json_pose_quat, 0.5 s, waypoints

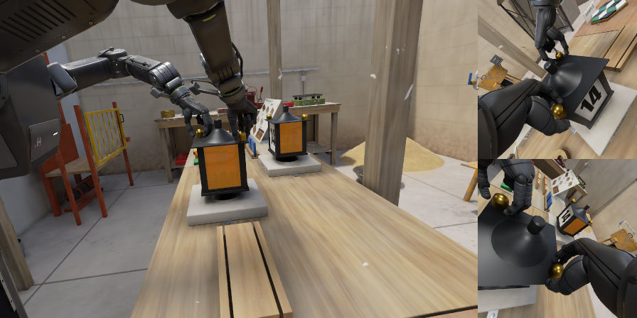R 546 -38 221, -1 -1 -100, 76 64 -1, 29, tips 12 19 104, 20 61 106, 5 61 105, -8 34 51, -18 33 46. L 472 108 220, -1 1 -100, -81 59 1, 29, tips 13 -18 104, 20 -60 105, 5 -60 105, -8 -33 53, -18 -32 48. Base. Camera 291 -609 339, 38 88 -28, 91 -41 -8
{"right": {"position": [0.546, -0.038, 0.221], "rotation": [0.002, -0.421, -0.907, 0.007], "gripper": 0.029, "thumb": [0.012, 0.019, 0.104], "index": [0.020, 0.061, 0.106], "middle": [0.005, 0.061, 0.105], "ring": [-0.008, 0.034, 0.051], "little": [-0.018, 0.033, 0.046]}, "left": {"position": [0.472, 0.108, 0.220], "rotation": [0.003, 0.451, -0.892, -0.006], "gripper": 0.029, "thumb": [0.013, -0.018, 0.104], "index": [0.020, -0.060, 0.105], "middle": [0.005, -0.060, 0.105], "ring": [-0.008, -0.033, 0.053], "little": [-0.018, -0.032, 0.048]}, "base": [0.000, 0.000, 0.000]}

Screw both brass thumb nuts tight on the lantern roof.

{"right": {"position": [0.549, -0.039, 0.221], "rotation": [0.002, 0.074, -0.997, -0.001], "gripper": 0.017, "thumb": [0.012, 0.022, 0.105], "index": [0.020, 0.051, 0.106], "middle": [0.006, 0.052, 0.105], "ring": [-0.008, 0.034, 0.056], "little": [-0.018, 0.033, 0.050]}, "left": {"position": [0.475, 0.107, 0.221], "rotation": [0.001, 0.830, -0.558, 0.000], "gripper": 0.015, "thumb": [0.013, -0.024, 0.105], "index": [0.020, -0.052, 0.105], "middle": [0.005, -0.052, 0.105], "ring": [-0.008, -0.033, 0.055], "little": [-0.018, -0.032, 0.049]}}
